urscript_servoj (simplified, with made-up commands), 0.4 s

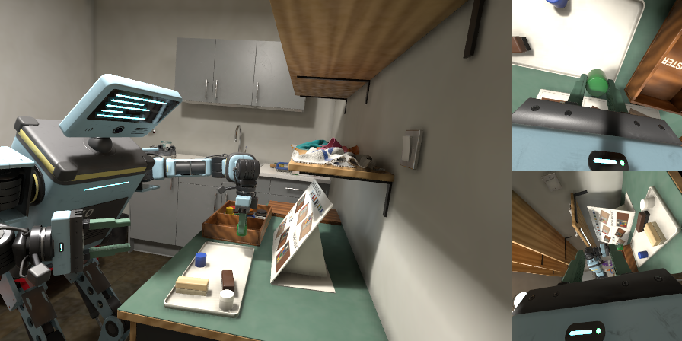R joints 110 85 -83 128 19 11 -24, 506 -230 1012, 60 80 1, 1 0 -100, 44. L joints 129 37 -86 87 -86 98 -112, 578 213 909, -1 0 -100, -30 95 0, 35. Torso joints 312. Base. Camera 959 -644 1259, -37 92 -15, 92 39 9
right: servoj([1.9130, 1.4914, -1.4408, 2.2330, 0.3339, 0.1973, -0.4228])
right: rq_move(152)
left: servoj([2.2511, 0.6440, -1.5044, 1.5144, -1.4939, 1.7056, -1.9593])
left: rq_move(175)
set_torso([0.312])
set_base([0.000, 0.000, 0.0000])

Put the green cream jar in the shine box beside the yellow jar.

left: servoj([2.2437, 0.8613, -1.4831, 1.6757, -1.4858, 1.7293, -1.9578])
left: rq_move(198)
